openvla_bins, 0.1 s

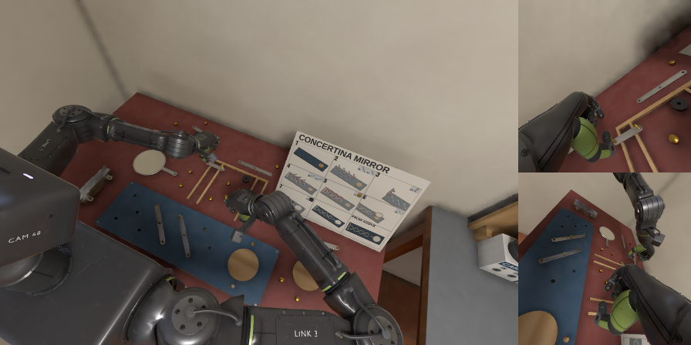R -66 136 744, -8 56 83, -72 -61 34, 11, tips 17 29 106, 18 65 108, 7 43 74, -10 40 66, -22 39 60. L -182 -73 924, 0 44 90, -41 82 -40, 14, tips 17 -25 106, 18 -65 107, 6 -43 74, -10 -41 66, -21 -39 59. Base. Camera 838, 6 -54 -84

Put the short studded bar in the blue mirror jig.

143 136 121 128 136 139 29 128 128 128 128 128 128 128 128 128 128 128 128 128 128 128 129 134 138 130 129 127 41 128 128 128 128 127 128 128 128 128 128 128 128 128 128 129 128 128 128
